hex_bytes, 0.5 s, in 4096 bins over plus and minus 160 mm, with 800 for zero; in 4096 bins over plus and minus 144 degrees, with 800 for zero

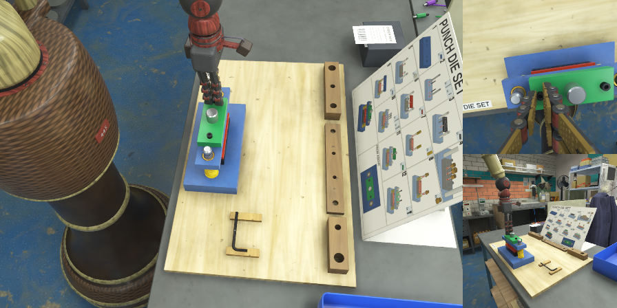R -81 745 654, 0 100 0, -21 0 -98, 10. Base. Camera 1774, -5 84 54, 100 5 0

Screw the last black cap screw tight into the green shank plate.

8078038007FD800962F07800800800
